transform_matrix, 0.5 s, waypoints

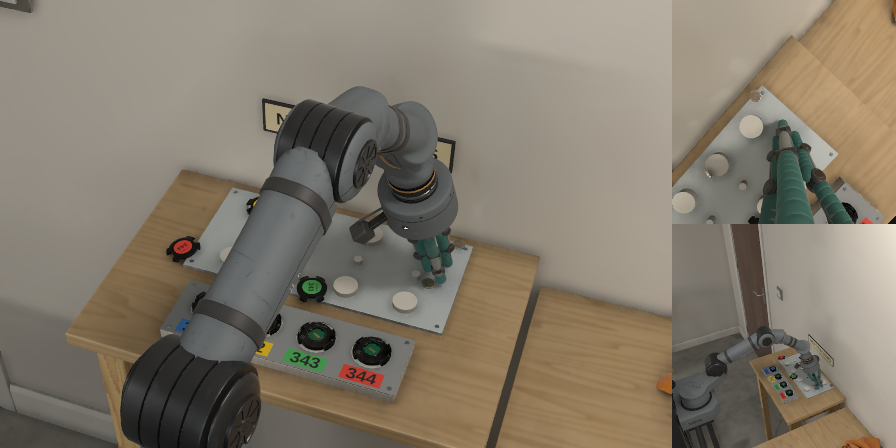R 740 -40 27, 25 -17 -95, -10 -98 15, 17. Base. Camera -304 -238 1104, 69 23 -69, 33 -94 1
matrix: 0.964 -0.102 0.247 0.740 -0.060 -0.983 -0.172 -0.040 0.260 0.151 -0.954 0.027; gripper: 0.017
base: 0.000 0.000 0.000

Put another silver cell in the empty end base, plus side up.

matrix: 0.903 0.430 0.016 0.727 0.430 -0.902 -0.014 -0.032 0.008 0.019 -1.000 0.030; gripper: 0.028
